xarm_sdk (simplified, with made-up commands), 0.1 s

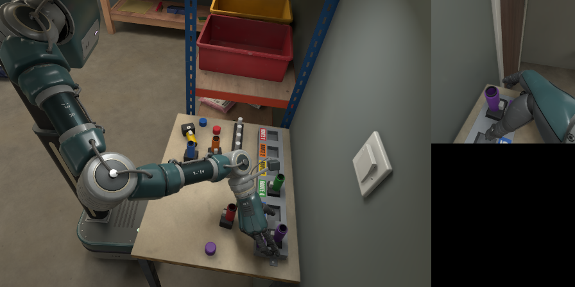R 642 -372 83, 62 -7 -78, -9 -100 1, 96, tips 15 -12 123, 24 104 125, 6 99 126, -10 41 66, -21 39 60. Base. Camera 442 -678 786, 4 66 -75, 100 2 7
arm.set_servo_cartesian([642.4, -372.2, 83.1, 178.9, -38.4, -4.6])
arm.set_gripper_position(850)
arm.move_thumb(15.1, -11.6, 123.1)
arm.move_index(23.6, 104.2, 124.8)
arm.move_middle(6.2, 99.3, 126.5)
arm.move_ring(-9.6, 40.7, 66.3)
arm.move_little(-21.5, 38.9, 59.7)
base.move(0.0, 0.0, 0.0)

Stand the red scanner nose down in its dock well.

arm.set_servo_cartesian([642.2, -372.3, 83.2, 178.9, -38.4, -4.6])
arm.move_thumb(15.1, -12.4, 123.5)
arm.move_index(23.9, 105.7, 124.6)
arm.move_middle(5.9, 106.6, 125.5)
arm.move_ring(-9.6, 40.7, 66.4)
arm.move_little(-21.2, 38.9, 59.5)
